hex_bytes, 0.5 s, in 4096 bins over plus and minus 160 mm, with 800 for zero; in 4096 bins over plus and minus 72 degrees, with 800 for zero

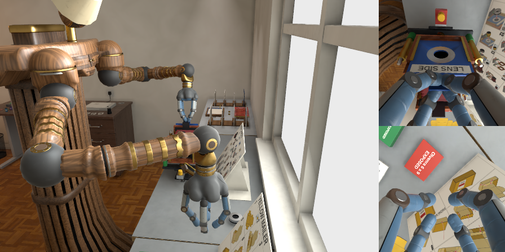R 40 595 742, 0 100 0, 99 0 -15, 36, tips 0 -28 179, 28 0 179, 0 28 179, -28 0 179. L -24 526 1573, -3 94 -34, 78 23 59, 3, tips 0 10 178, 11 1 178, -2 -13 179, -14 -2 179. Base. Camera 835, -1 34 94, 100 2 0

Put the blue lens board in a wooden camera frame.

800800800800800800D0780080080080080080080080080080080080083E8398B88067FB7FAFFF8009208CA9578288FB7736DA8D570B76C8A6800800800
